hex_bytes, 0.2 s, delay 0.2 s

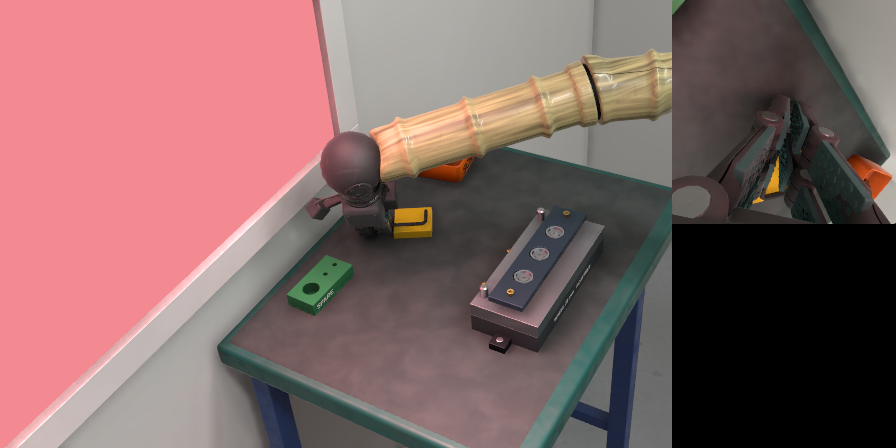R -62 919 1138, 5 87 50, 8 -50 86, 4. Camera 1746, -8 62 78, 99 13 0

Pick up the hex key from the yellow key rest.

7CC88F71382F827837FFF
